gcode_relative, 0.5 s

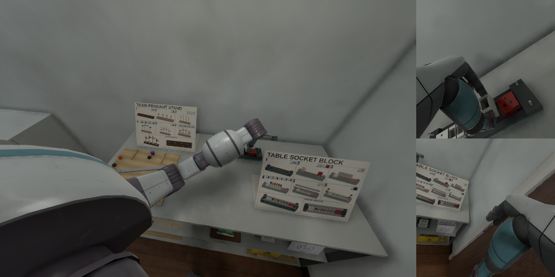R 151 -499 588, 0 0 -100, 100 0 0, 119, tips 21 -14 152, 30 130 154, 6 130 154. L 749 172 99, -1 0 -100, -90 -43 1, 24, tips 21 -26 153, 23 -86 154, 9 -55 79. Base. Head 34 44. Camera 123 46 731, 59 40 -70, 56 -83 0

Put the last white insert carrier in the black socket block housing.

T2 G91 G1 X2.2 Y1.6 Z-29.1 A0.3 B-0.2 C1.3 S8.6
